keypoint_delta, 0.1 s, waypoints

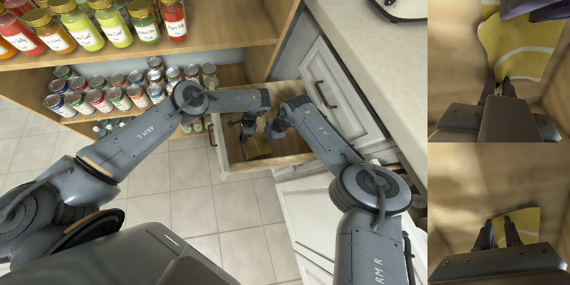R 279 685 302, -4 100 6, 15 7 -99, 26. L 158 713 298, -2 96 -27, 3 -27 -96, 20. Base. Head 31 69. Camera 1183, 0 93 36, 100 0 0

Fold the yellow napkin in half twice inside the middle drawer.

R500501497494499513507500478 L499502500500499495499501503 B500501500
